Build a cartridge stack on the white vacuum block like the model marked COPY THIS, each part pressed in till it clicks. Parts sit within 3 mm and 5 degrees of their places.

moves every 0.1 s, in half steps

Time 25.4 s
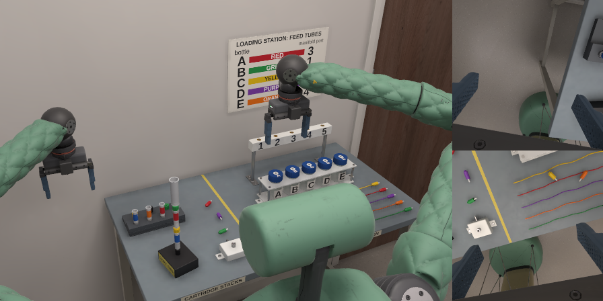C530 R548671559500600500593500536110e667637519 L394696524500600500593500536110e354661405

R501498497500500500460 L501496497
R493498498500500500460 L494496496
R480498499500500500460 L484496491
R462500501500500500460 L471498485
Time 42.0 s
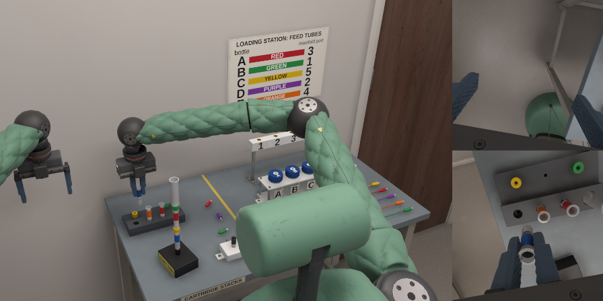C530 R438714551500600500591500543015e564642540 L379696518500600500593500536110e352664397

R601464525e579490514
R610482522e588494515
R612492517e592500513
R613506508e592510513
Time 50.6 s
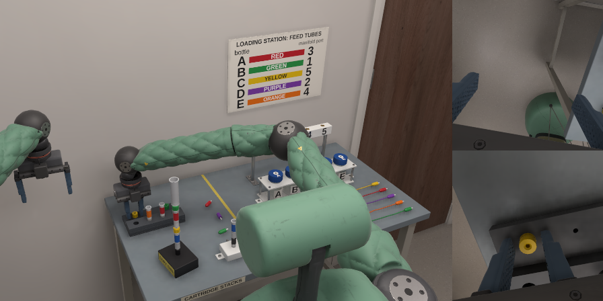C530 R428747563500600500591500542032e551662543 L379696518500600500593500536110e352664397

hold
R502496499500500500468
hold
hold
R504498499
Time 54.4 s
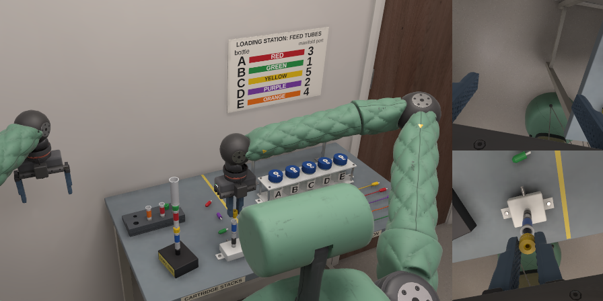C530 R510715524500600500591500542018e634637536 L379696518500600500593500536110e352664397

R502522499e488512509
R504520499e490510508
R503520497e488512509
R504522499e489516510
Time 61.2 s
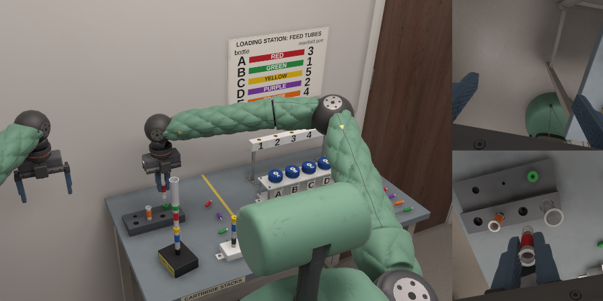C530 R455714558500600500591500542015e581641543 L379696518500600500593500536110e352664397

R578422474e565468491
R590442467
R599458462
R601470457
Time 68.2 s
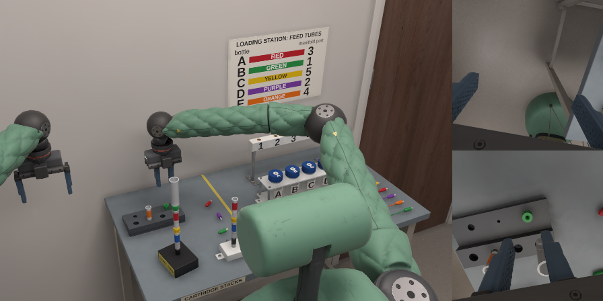C530 R453724575500600500591500542032e576650546 L379696518500600500593500536110e352664397

R503546497e481530507
R503556497e481532507
R501562497
R504562499
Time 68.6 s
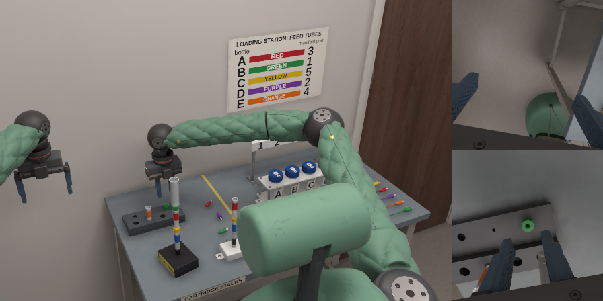C530 R453735575500600500590500543032e575655547 L379696518500600500593500536110e352664397

R504556499
R504548499
R502534499
R502522499
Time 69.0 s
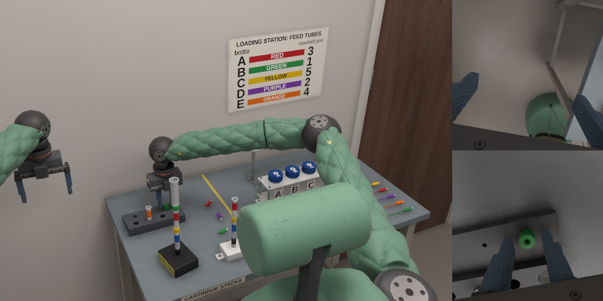C530 R453746575500600500591500542032e574661549 L379696518500600500593500536110e352664397

R502508499
hold
hold
R502496499500500500468
hold
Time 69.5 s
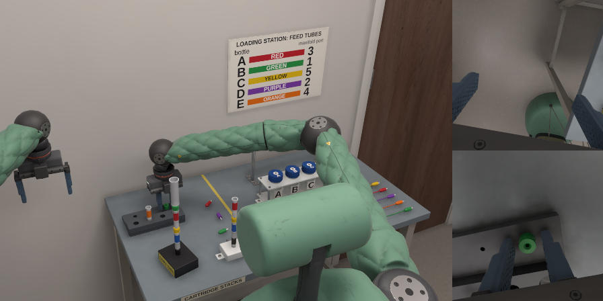C530 R453747575500600500591500542032e574661549 L379696518500600500593500536110e352664397

hold
hold
R504496499
R504484499
R502470499
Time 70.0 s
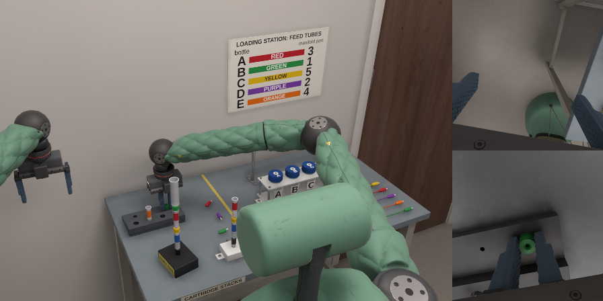C530 R453747575500600500591500542018e574661549 L379696518500600500593500536110e352664397

R502450499e489484493
R503436497
R504420494
R510410492
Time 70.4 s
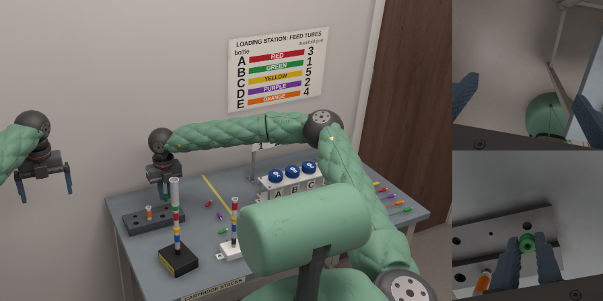C530 R453735574500600500590500543018e575655547 L379696518500600500593500536110e352664397

R527406480
R543406465e535456490
R557416452e547454489
R565422445500500500500
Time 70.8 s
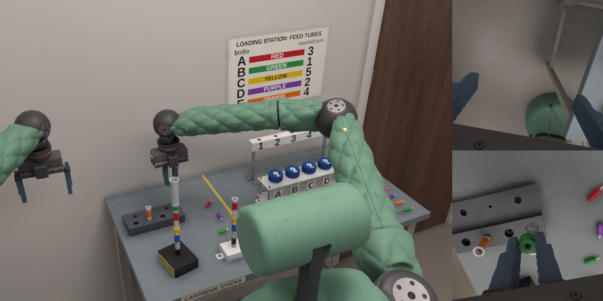C530 R460717568500600500591500542018e585644545 L379696518500600500593500536110e352664397

R572430440
R575436437
R576442434e565472487
R578446433e564470483
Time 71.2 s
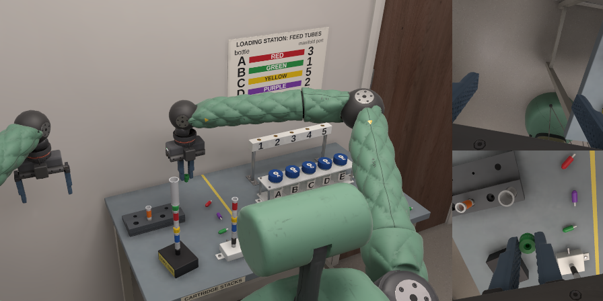C530 R475704556500600501591500542018e601636542 L379696518500600500593500536110e352664397

R580452433e562476484
R582454432e567482484
R581458430e567486484
R581464430e566490482
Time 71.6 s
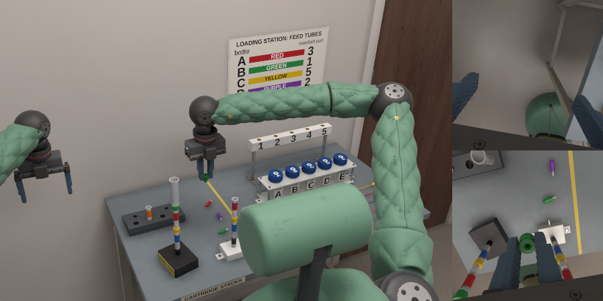C530 R490694542500600501591500542018e617630537 L379696518500600500593500536110e352664397

R578470433e562494482
R572476440e558496483
R562486448e546500487
R552494456e538504493
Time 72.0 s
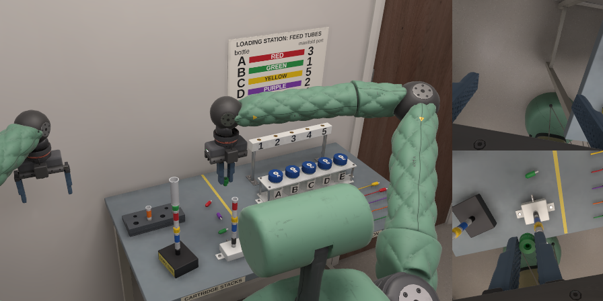C530 R505690529500600501591500542018e631628532 L379696518500600500593500536110e352664397

R539500467e525508497
R526502478e515506499
R515504488e503508503
hold
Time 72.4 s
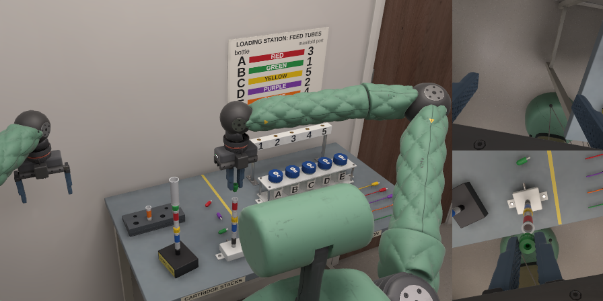C530 R510691524500600500591500542018e636628530 L379696518500600500593500536110e352664397

hold
hold
R502512499
R502526499
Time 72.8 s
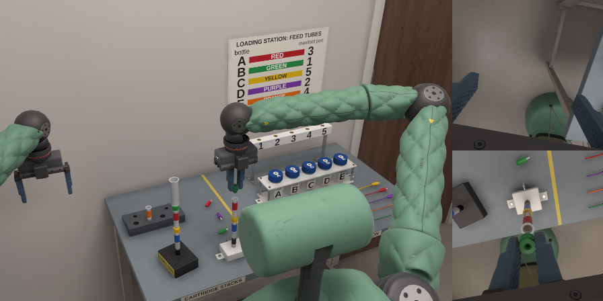C530 R510692524500600500591500542018e636628530 L379696518500600500593500536110e352664397

R502530499
R504524499
R504522499
R504522499e491512510
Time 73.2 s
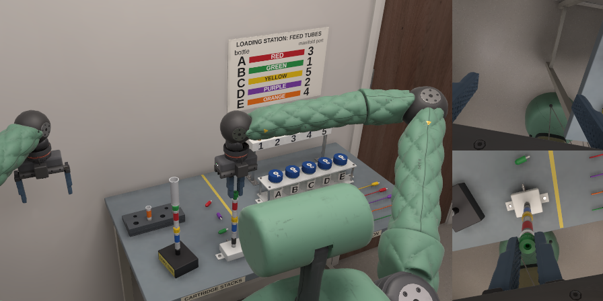C530 R510698525500600500591500543018e636631532 L379696518500600500593500536110e352664397

R501520497e488508509
R501522497
R502526499
R503526501
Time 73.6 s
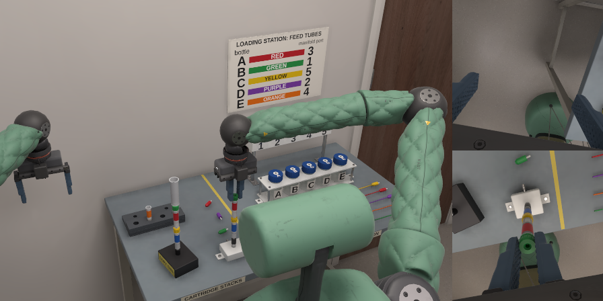C530 R510700524500600500591500542018e636632533 L379696518500600500593500536110e352664397

hold
hold
R504508499
R504496499
R504494499
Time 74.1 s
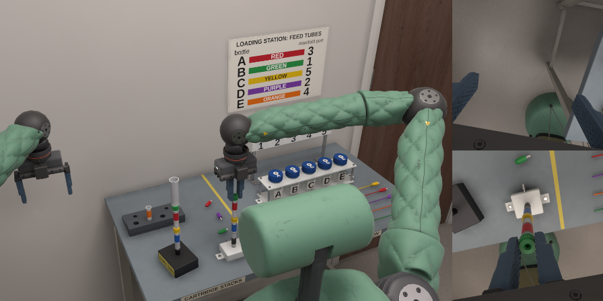C530 R510700525500600500591500543018e636632533 L379696519500600500593500536110e352664397

hold
R503494497
hold
hold
R502494499500500500520
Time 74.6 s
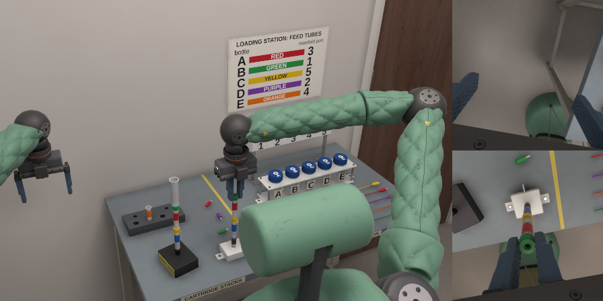C530 R510700524500600500591500542018e636632533 L379696518500600500593500536110e352664397

hold
hold
hold
R504496499
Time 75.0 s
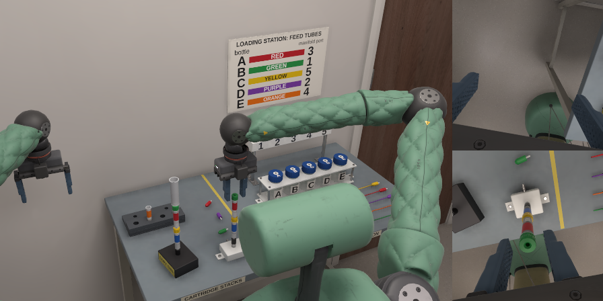C530 R510699524500600500591500542038e636632533 L379696518500600500593500536110e352664397

R502486499
R500472500e493492498
R495464504e486488497
R485464512e479490501
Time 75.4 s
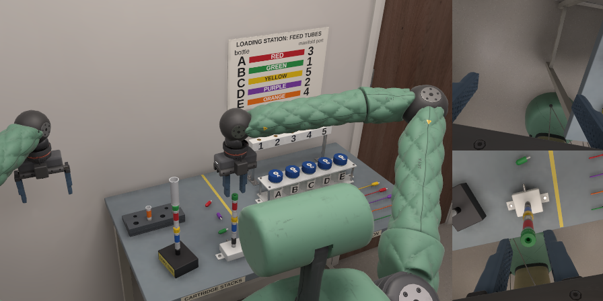C530 R510695525500600500591500542038e635629531 L379696518500600500593500536110e352664397

R471480525e462498512
R456496537e447504519
R444518546e433514526
R436528551e425520529
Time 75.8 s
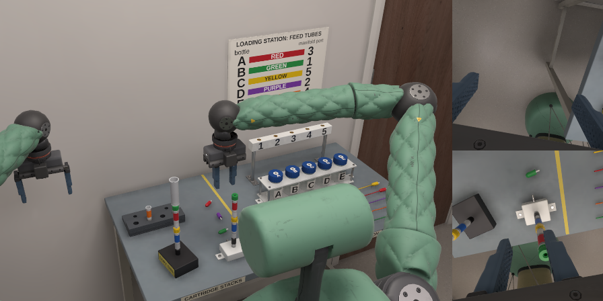C530 R501694532500600500591500542038e627629534 L379696518500600500593500536110e352664397

R431538557e420524531
R429542558e417528530
R429548558e417534530
R431550557e417538528
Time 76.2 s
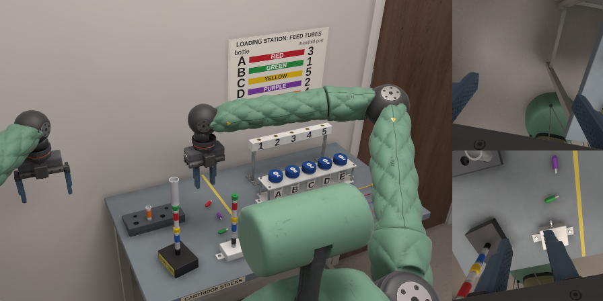C530 R486703544501600499591500542038e612633539 L379696518500600500593500536110e352664397

R431552557e416540526
R432552554e417542524
R436552551e418544521
R444546546e427540516
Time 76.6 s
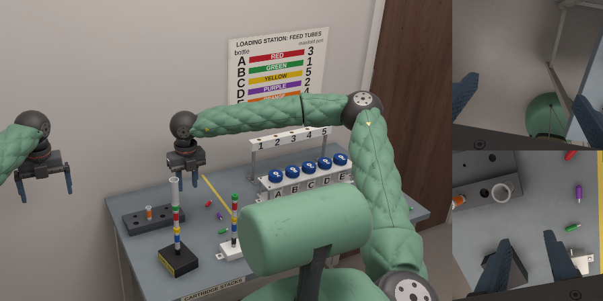C530 R472714556501600499591500543038e597640543 L379696518500600500593500536110e352664397

R454540538
R462532531
R474522522
R482516515
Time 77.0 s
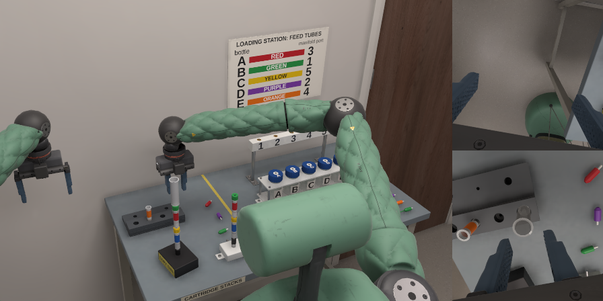C530 R464721563501600500591500542038e588645545 L379696518500600500593500536110e352664397

hold
R498500501
hold
hold
R502512499
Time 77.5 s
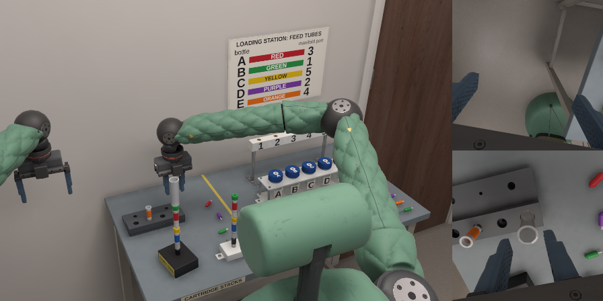C530 R462723564500600500591500542038e586646546 L379696518500600500593500536110e352664397

R502530499
R504544499
R504544499
R504536499
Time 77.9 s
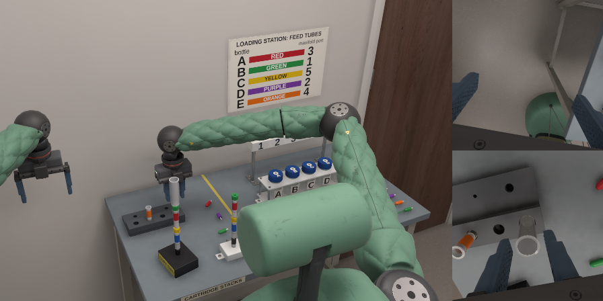C530 R462731564500600500591500543038e586650547 L379696518500600500593500536110e352664397

R501522497e482518504
R501510497
hold
hold
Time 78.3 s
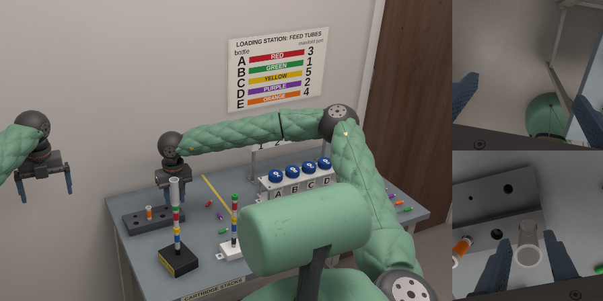C530 R462734564500600500591500542038e585651547 L379696518500600500593500536110e352664397

hold
R504498499500500500462
hold
R502496499
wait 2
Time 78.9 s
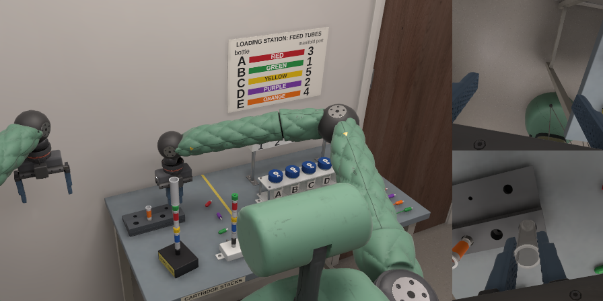C530 R462734564501600500591500542023e585651547 L379696518500600500593500536110e352664397

hold
R504490499
R504476499
R504458499
R505440496
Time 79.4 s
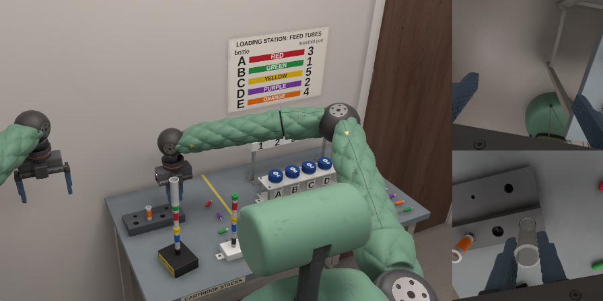C530 R462730564500600500591500542023e586650547 L379696518500600500593500536110e352664397

R515426488e507474491
R532414476e523464487
R548408463e539460486
R560408453e552460485
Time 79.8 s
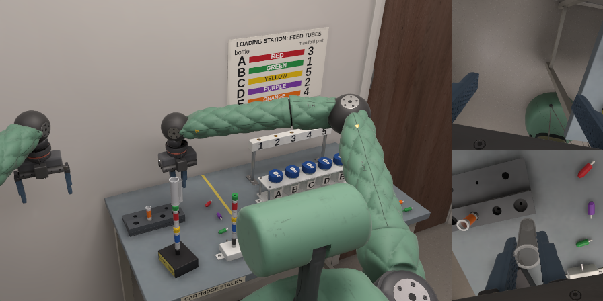C530 R468714559500600500591500542023e593641544 L379696518500600500593500536110e352664397

R566414448e554464485
R569416445e558466483
R573420444e561468480
R573424442e561470480
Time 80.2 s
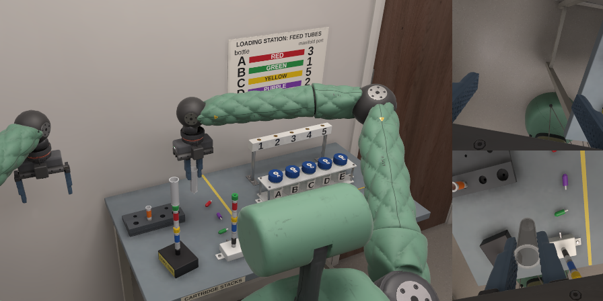C530 R481697548500600500591500542023e607632539 L379696518500600500593500536110e352664397

R574424441e564472477
R576424440e564476477
R578430440e563480475
R573438442e558484477
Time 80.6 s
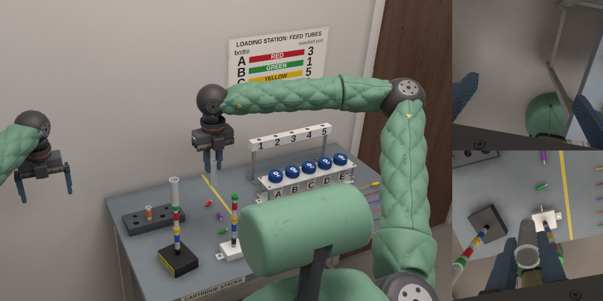C530 R496683536500600500590500543023e623625533 L379696518500600500593500536110e352664397

R566446448e552488479
R558456455e544490482
R547468464
R533480473
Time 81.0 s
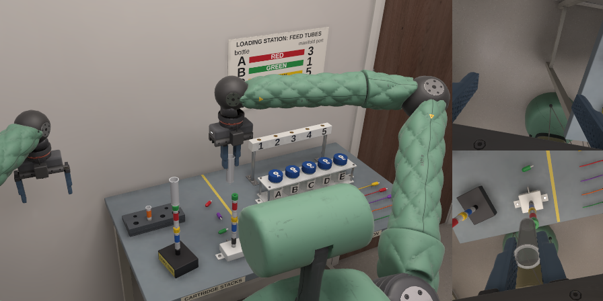C530 R507674527500600500590500543023e634622527 L379696518500600500593500536110e352664397

R524488483
hold
hold
hold
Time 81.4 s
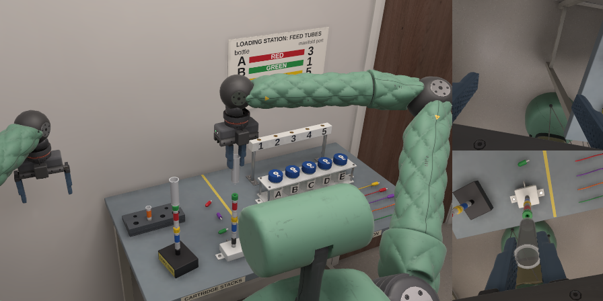C530 R510673525501600500591500542023e636622527 L379696518500600500593500536110e352664397

R503520497
R504540494
R505542496e495518515
R504530499e493512511
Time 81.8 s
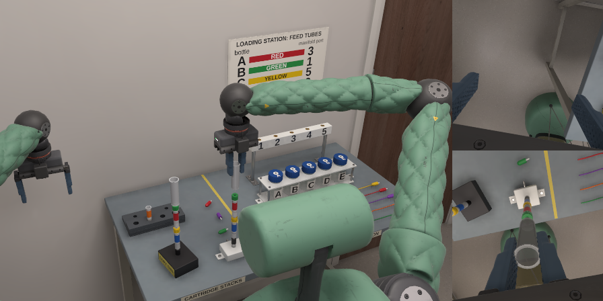C530 R510679524501600500591499542023e636624528 L379696518500600500593500536110e352664397

R501520497e493510509
R501518497
R504516499
R504518499
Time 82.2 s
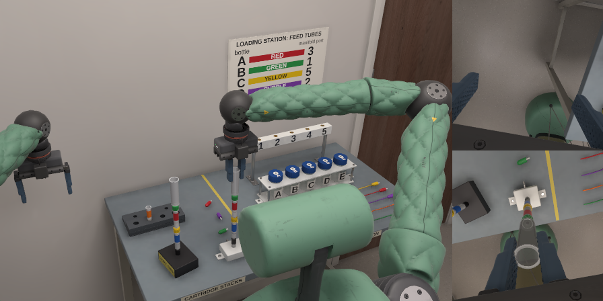C530 R510683524500600500591500542023e636626529 L379696518500600500593500536110e352664397

R504518499
R502522499
R502522499
R502520499
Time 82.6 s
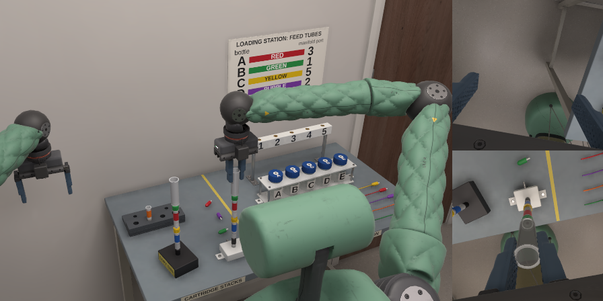C530 R510683524500600500591500542023e636626529 L379696518500600500593500536110e352664397

R504508501
R504496501
R504494499
R503494497
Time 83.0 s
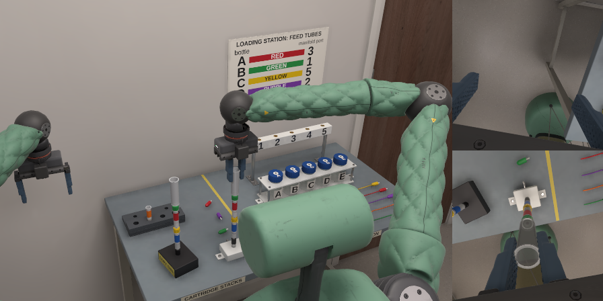C530 R510683524501600499591500542023e636627529 L379696519500600500593500536110e352664397

hold
hold
hold
R502494499501500502527
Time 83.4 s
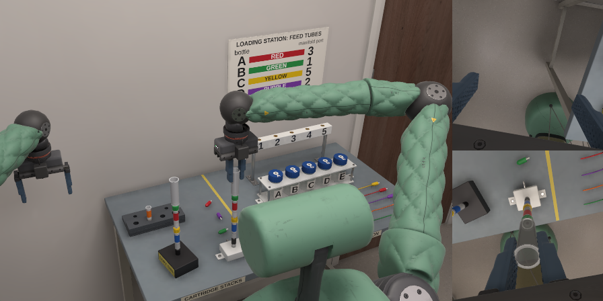C530 R510683524501600500591500542023e636626529 L379696518500600500593500536110e352664397

Re492498503
hold
R503494497500500500500
hold
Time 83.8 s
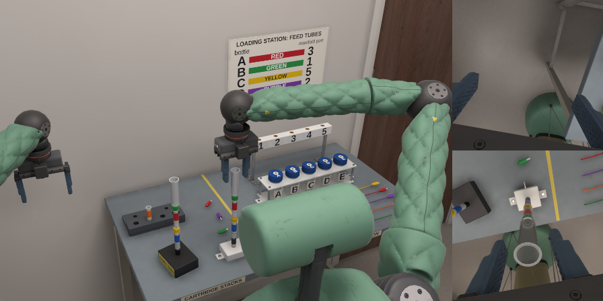C530 R510683524500600500591500542050e637625529 L379696518500600500593500536110e352664397

hold
R503496501
R502486499
R504472499
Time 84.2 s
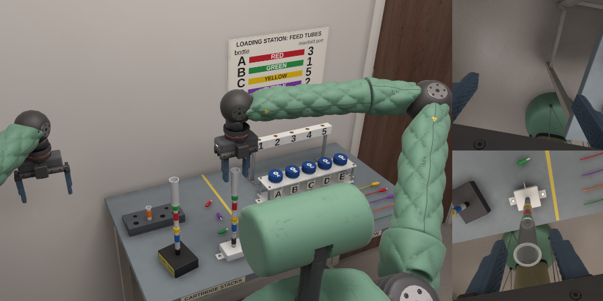C530 R510682524500600500591500542050e637625529 L379696518500600500593500536110e352664397

R507456495
R512444493e500486489
R526438484e513484483
R544440475e529488481
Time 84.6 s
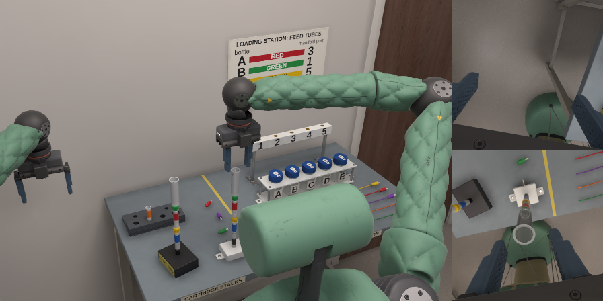C530 R512672523500600500591500542050e639622525 L379696518500600500593500536110e352664397

R559448468e544496480
R564460464e548502480
R560474466e543508482
R551484471e536508487
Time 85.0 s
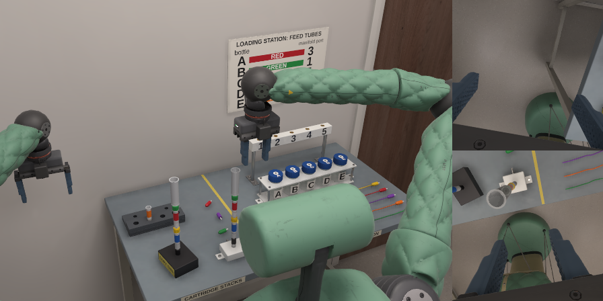C530 R524664516500600500591500542050e650621520 L379696518500600500593500536110e352664397

R539492479
R529496485
R516498490
hold
